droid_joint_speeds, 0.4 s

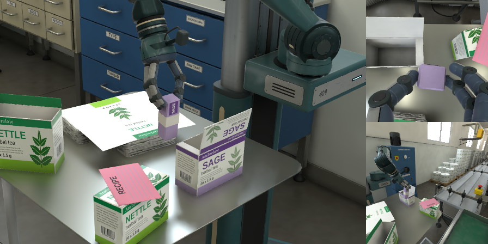R joints 51 66 37 70 28 85 -35, 81 -480 190, 49 -8 -87, 1 -100 9, 32, tips 0 -17 124, 10 33 123, -10 25 126. Torso joints 681. Camera 870 -1244 666, -63 64 -43, 70 71 3

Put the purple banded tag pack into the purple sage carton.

[-0.31, 0.37, -0.37, 0.47, -0.12, 0.00, -0.18, 0.84, 0.000, 0.000, 0.000, 0.000, 0.000, 0.000, 0.000, 0.000, 0.000, 0.000]
